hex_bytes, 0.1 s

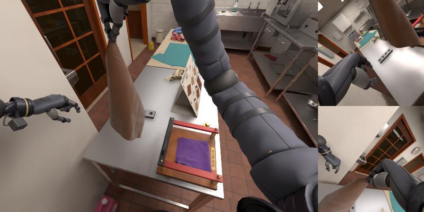R -128 111 380, -30 93 22, -75 -37 54, 0, tips 15 41 125, 17 51 126, 6 45 62, -10 43 56, -22 42 51. L -357 403 351, 15 96 22, -53 27 -80, 20, tips 15 -22 124, 15 -72 126, 6 -43 74, -10 -40 66, -21 -39 59. Base. Head -15 45. Camera 695, 0 71 71, 100 0 0

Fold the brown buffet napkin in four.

86883C8188028177C6FFF8008008008008008008008008008008008008008008007D78907DB8037F17D1CA38008008008008008008008008008008008008008008008068007C6800800
